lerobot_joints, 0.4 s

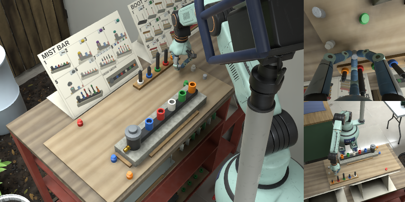R joints 27 46 77 4 51 -76, 524 -278 61, 0 0 -100, 69 72 0, 13, tips 0 -15 146, 13 8 146, -12 7 146. Torso joints 291. Base. Camera -176 682 1082, 46 -51 -73, -74 -67 0
{"j1.pos": 27.2, "j2.pos": 45.7, "j3.pos": 76.8, "j4.pos": 3.7, "j5.pos": 51.5, "j6.pos": -75.8, "grip.pos": 9, "thumb_x.pos": 0.0, "thumb_y.pos": -14.8, "thumb_z.pos": 146.3, "index_x.pos": 13.0, "index_y.pos": 7.8, "index_z.pos": 145.8, "middle_x.pos": -12.2, "middle_y.pos": 6.7, "middle_z.pos": 146.1, "t1.pos": 290.6, "forward.pos": 0.0, "left.pos": 0.0, "turn_left.pos": 0.0}

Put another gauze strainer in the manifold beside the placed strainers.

{"j1.pos": 24.1, "j2.pos": 31.5, "j3.pos": 96.0, "j4.pos": 4.0, "j5.pos": 46.8, "j6.pos": -78.4, "grip.pos": 0, "thumb_x.pos": 0.0, "thumb_y.pos": -6.9, "thumb_z.pos": 142.8, "index_x.pos": 3.3, "index_y.pos": 1.8, "index_z.pos": 140.8, "middle_x.pos": -2.0, "middle_y.pos": 0.9, "middle_z.pos": 140.9, "t1.pos": 290.6, "forward.pos": -0.2, "left.pos": 0.2, "turn_left.pos": 0.0}
